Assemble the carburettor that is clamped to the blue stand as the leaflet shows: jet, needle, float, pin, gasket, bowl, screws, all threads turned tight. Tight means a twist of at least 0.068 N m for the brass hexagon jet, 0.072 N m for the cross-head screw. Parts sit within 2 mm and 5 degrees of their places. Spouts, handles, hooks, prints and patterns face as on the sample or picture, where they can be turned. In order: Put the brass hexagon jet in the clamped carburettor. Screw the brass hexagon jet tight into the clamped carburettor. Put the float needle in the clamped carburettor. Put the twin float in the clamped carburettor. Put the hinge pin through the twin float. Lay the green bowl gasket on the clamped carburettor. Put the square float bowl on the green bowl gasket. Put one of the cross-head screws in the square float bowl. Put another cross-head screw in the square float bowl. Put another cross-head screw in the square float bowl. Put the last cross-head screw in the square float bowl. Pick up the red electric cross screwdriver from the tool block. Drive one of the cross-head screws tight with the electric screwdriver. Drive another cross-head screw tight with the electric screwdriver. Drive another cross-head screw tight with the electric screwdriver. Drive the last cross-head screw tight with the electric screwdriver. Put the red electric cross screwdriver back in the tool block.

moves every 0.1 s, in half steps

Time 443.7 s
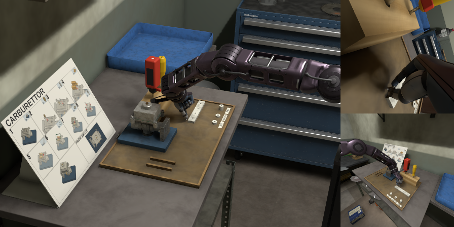C532 R520775676534594497507501600001t512529604i513547606m506537559r492534553l482534548e549694619

R502484496
R502478496
R504480495
hold
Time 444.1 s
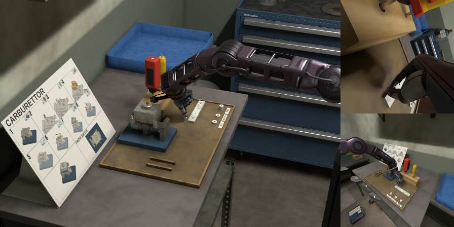C532 R520772676535594498507500600001t512529604i513547606m506537559r492534553l482534548e550691621

hold
hold
R502484496
R502468493
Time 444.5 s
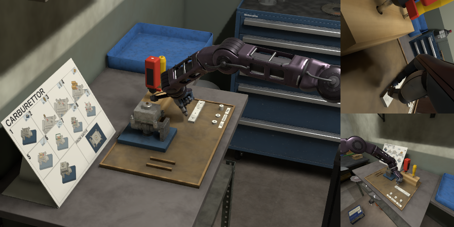C532 R520770676535594498507500600001t512529604i513547606m506537559r492534553l482534548e550690621

R499448488500496500500e506454505
R490436480498490501500e512440506
R480416470498482501500
R474408462498478501500
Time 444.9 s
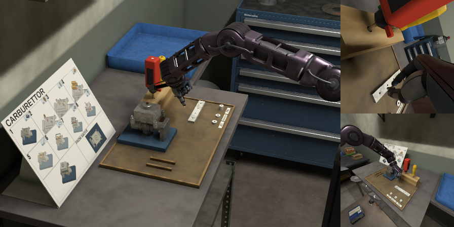C532 R517757673534594500498501600001t512529604i513547606m506537559r492534553l482534548e552678623

R469414456500474503500
R464432452500470503500
R459460446498466501500
R456482441498464501500
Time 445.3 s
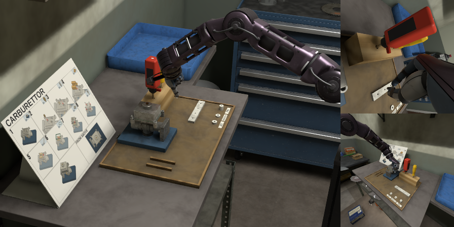C532 R509746664533594507478501598001t512529604i513547606m506537559r492534553l482534548e555666622

R453496438498462501500
R454500439497464502500
R462502449497468502500
R470506460498476501500
